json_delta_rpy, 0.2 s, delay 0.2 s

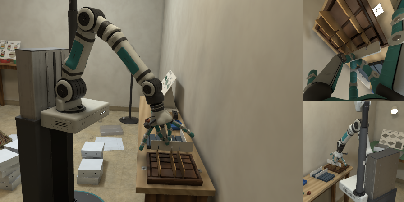R 582 -28 104, 34 4 -94, -32 94 -8, 2, tips 0 -7 146, 112 -36 129, 6 8 145, -7 8 145, -112 -36 129. Base. Camera 798 -960 551, -30 92 -27, 94 33 7

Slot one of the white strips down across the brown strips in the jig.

{"arm": {"position": {"x": 0.1, "y": -0.5, "z": -9.8}, "grip": 0.00}}
